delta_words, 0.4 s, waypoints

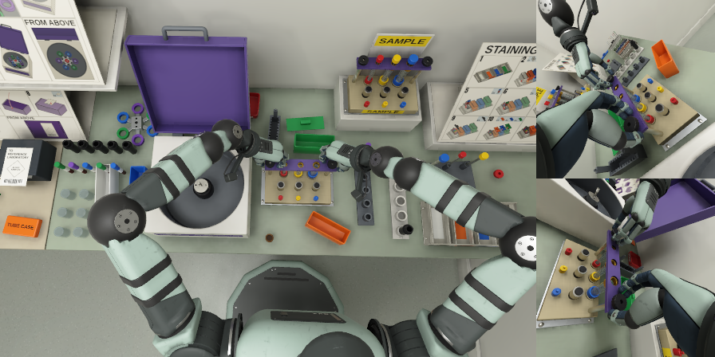R 172 893 267, 1 100 -1, -78 1 63, 32, tips 13 18 104, 20 62 106, 5 62 106, -9 35 51. L 6 894 269, 0 100 -1, -100 0 -3, 32, tips 13 -17 105, 20 -61 105, 5 -62 106, -8 -35 51. Base. Camera 1036, 0 97 25, 100 0 0

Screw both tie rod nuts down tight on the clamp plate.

R down 1 away 1 ccw 52 close 1t499500500i500500500r500499505 L away 1 ccw 52 close 1t500499500i500500500m500501500r500501505
